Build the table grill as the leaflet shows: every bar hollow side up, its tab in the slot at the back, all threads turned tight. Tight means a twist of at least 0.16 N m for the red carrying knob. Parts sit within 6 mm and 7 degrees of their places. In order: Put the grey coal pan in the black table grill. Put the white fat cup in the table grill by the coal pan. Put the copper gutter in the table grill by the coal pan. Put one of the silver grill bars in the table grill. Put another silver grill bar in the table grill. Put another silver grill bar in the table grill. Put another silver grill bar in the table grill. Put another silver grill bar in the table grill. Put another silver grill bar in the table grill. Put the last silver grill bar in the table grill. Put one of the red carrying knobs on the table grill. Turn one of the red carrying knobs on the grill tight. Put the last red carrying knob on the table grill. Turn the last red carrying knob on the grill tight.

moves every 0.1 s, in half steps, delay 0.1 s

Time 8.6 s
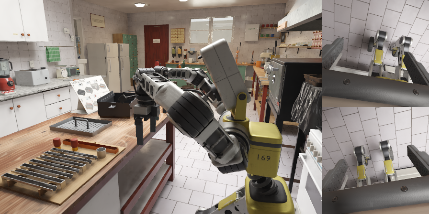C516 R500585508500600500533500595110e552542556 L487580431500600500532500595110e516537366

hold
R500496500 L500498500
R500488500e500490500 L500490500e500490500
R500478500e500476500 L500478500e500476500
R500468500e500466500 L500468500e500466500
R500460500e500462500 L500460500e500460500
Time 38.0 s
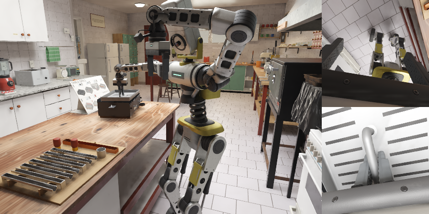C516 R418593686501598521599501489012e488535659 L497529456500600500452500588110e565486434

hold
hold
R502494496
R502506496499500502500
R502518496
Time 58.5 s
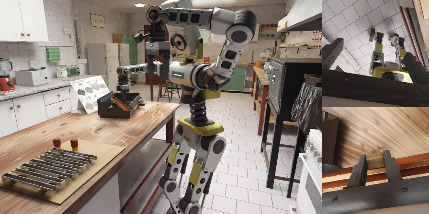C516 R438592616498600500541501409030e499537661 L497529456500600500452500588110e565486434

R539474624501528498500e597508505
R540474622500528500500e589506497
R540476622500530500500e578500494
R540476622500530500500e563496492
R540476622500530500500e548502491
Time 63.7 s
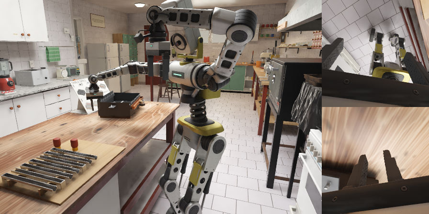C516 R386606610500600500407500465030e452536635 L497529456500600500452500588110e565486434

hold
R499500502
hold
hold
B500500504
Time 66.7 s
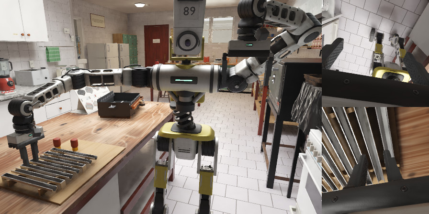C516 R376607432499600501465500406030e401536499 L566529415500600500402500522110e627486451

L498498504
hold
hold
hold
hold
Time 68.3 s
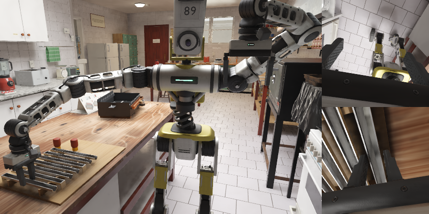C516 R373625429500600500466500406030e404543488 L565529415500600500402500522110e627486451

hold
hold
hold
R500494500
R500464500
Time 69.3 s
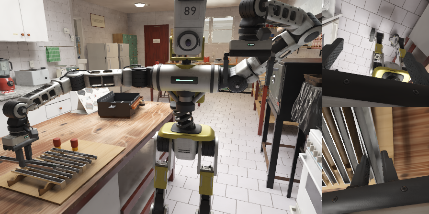C516 R368605439499600500481500402022e400536503 L565529415500600500402500522110e627486451

R454466609502456501500
R453466611501456503500
R456464610501456503500
R456464610499454502500
R454466609499454502500
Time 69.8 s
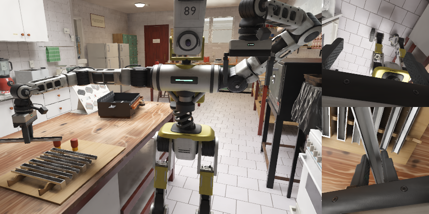C516 R356596469498600499523500403022e402536526 L565529415500600500402500522110e627486451

R453466611501456503500e517508554
R454466609501456503500e516512547
R457468603500456500500e514508537
R463472589500462500500e511504525
R470478570501472503500e506502516
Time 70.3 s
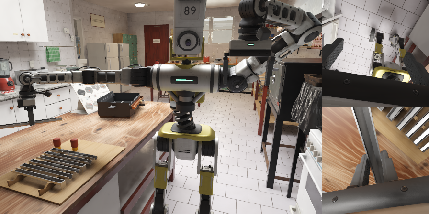C516 R345588495497600497557499418022e405537537 L565529415500600500402500522110e627485451

R482486538501484503500e505500509
Re503500503
hold
R501500498500500500500
B500500498
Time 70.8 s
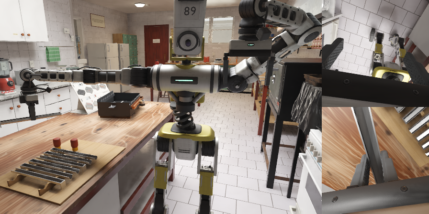C516 R342585502497600497565500424022e406538539 L565529415500600500402500522110e627486451

B500500489
B500500472
R499500502 B500500458
R498500504 L497500501 B500500456
B500500466
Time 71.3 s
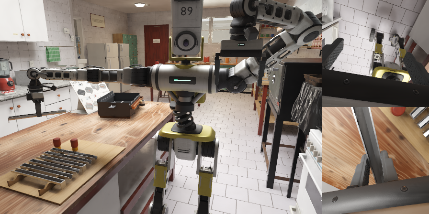C516 R342586523497600498556500417022e410538553 L555529412500600500405500532110e620486442

B499500484
R502496496 L503500499 B494500498
B484500502
R502498501 B472500501
B461500500
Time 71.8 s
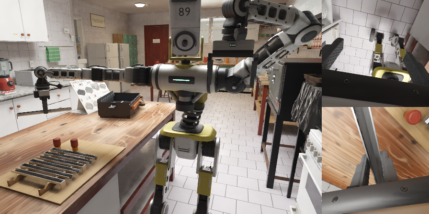C516 R344585533497600498554500416022e413538562 L554529417500600500406500535110e620486445

B451500500
B444500500
B439500500
L502500501 B436500499
B434500499
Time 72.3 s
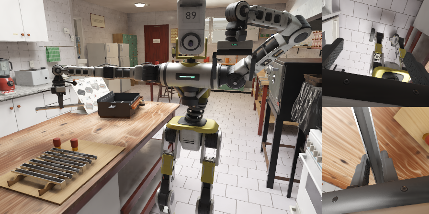C516 R355586562496600498554500416022e424538591 L565529446500600500406500535110e631486474

B435500500
B438500500
B443500500
B450500500
B459500500
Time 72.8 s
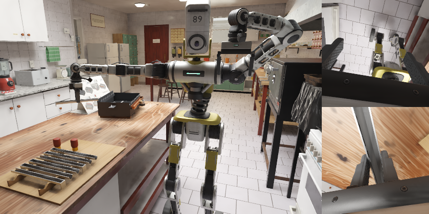C516 R367585593496600498554500416022e435538621 L577529477500600500406500535110e642486504

B469500500
B481500500
B492500499
B499500494
B501500484
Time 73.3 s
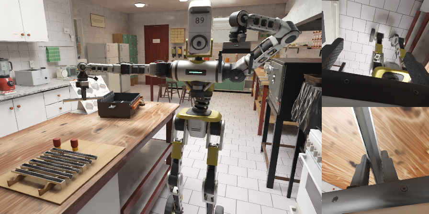C516 R370585603496600498553500415022e439538631 L579529485500600500407500536110e645486512

B500500472
R500500504 B499500460
R500500504 L499500502 B499500449
B500500440
R501498503 L498500499 B500500433
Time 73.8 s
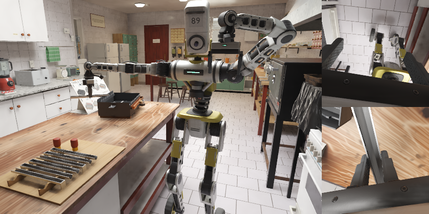C516 R376586633496600499539500408022e448538650 L563529483500600500414500550110e632486499

B500500428
B500500424
B500500423
L500500500 B500500425
B500500428
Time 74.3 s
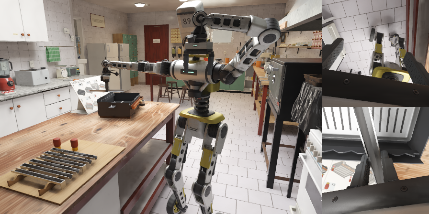C516 R397585683496600500511500401022e471538678 L534529486500600500431500572110e605485482

B500500433
B500500440
B500500450
B500500460
R499498497 L503500499 B500500471
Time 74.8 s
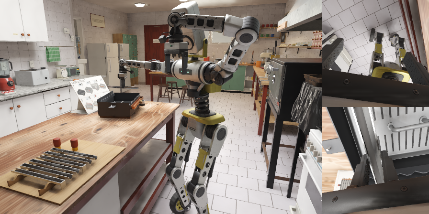C516 R421585715496600500490500400022e493538695 L514529494500600500448500585110e583485475

B500500483
R497498497
L501500498
hold
R500500500
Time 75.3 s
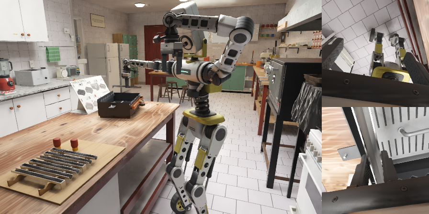C516 R425585719496600501487500401022e496538696 L512529495500600500450500587110e580486474

hold
hold
R500520504
R498542508501498503500
R493548506
R489542504
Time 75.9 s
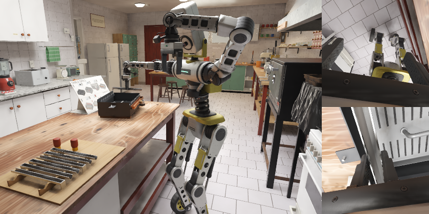C516 R425592720495600501488500401022e496538697 L512529495500600500450500587110e580486474

R488536501
R493532501
R498530499
R500526500
R500514500
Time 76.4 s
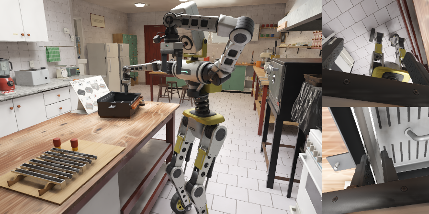C516 R423601720495600501488500401022e493538696 L512529495500600500450500587110e580486474

R500504500
hold
hold
R502502501500500500510
R502502501500500500508
hold
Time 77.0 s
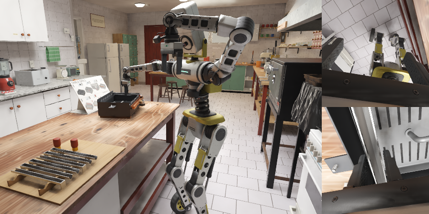C516 R423603720495600501488500401031e493538695 L512529495500600500450500587110e580486474

R500500500
R500480500
R500448500
R496428480500508500500
R487430448500518496500
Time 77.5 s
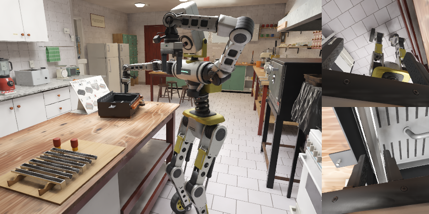C516 R422593718495600501486500401030e494537696 L512529495500600500450500587110e580486474

R476452414499528493500
R469484391498534490500
R470506380496538489500
R470512378495540491500
R470512378495540491500
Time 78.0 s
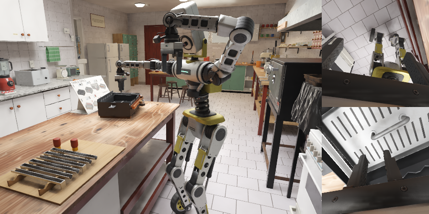C516 R416588693502600500459500409030e488536693 L512529495500600500450500587110e580486474

R469512377493540490500
R469512377493540492500
R469512377493540492500
R469512377492540494500e445492457 Le500500500
R467512377492540494500
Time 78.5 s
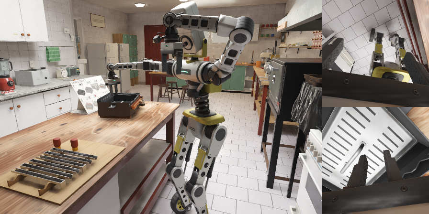C516 R407592657509599491426500432030e471535682 L512529495500600500450500587110e580486474

R470508389494538495500
R476508409495530496500
R484504440496520498500
R493502472
R498502495497502501500
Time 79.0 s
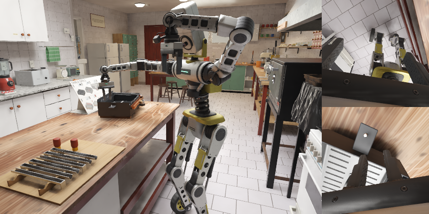C516 R401594636509599485413501451030e462534673 L512529495500600500450500587110e580486474

hold
hold
B500500503
B500500511
B500500523
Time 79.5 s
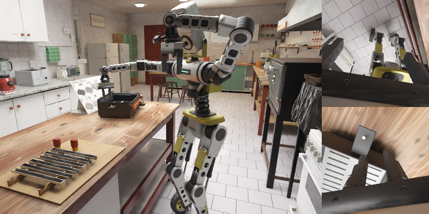C516 R401594635509598484413500451030e462534673 L512529495500600500450500586110e580486474

R501498498 L501500498 B500500535
B500500546
R499500497 L503500499 B500500556
R499500497 B500500564
B500500570
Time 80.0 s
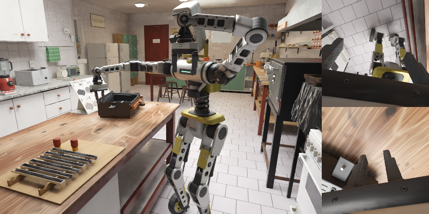C516 R394594604512598486424500435030e447534652 L530529487500600500434500575110e601486480

B500500574
R501500498 B500500576
B500500577
B500500575
B500500572
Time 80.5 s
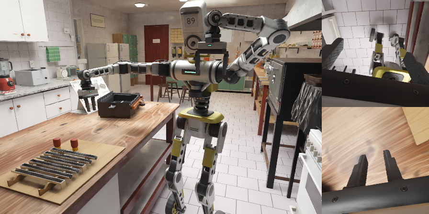C516 R396594556515598490445500416030e432534617 L559529483500600500416500554110e629486497

R499500502 B500500566
L500500500 B500500559
R499500502 B500500550
R499500502 B500500540
B500500528
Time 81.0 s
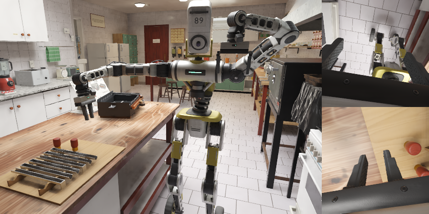C516 R404594525516598494463500407030e428534594 L579529485500600500407500536110e644486511

R499500502 L497500501 B500500516
R498500504 B502500505
B508500500
B518500499
B529500500
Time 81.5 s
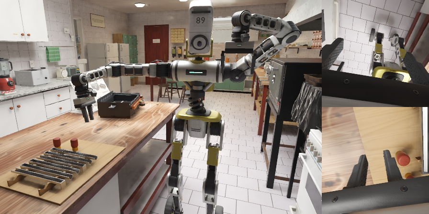C516 R405594516517598494466500406030e427534584 L582528483500600500405500532110e646486512

L498502495 B540500500
B548500500
B555500500
B561500500
B565500500
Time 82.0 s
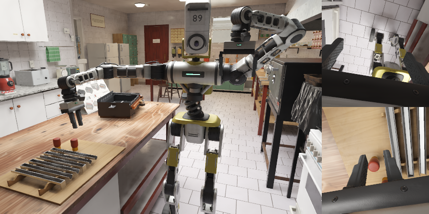C516 R397594490517598494466500406030e418534559 L573529457500600500405500532110e637486487

B567500500
B567500499
B565500499
B561500500
B557500500
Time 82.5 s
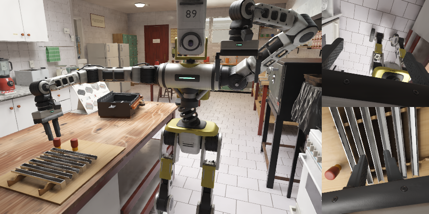C516 R385594456517598494466500406030e406534525 L561529423500600500405500533110e626486453

B550500500
B542500500
B533500500
B523500500
B512500500
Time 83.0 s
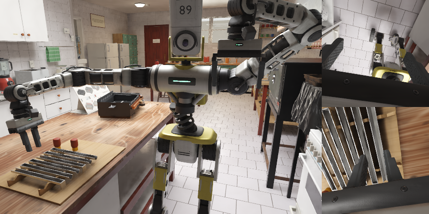C516 R378594436517598494466500406030e399534505 L554529403500600500405500533110e619486432

hold
hold
hold
hold
hold
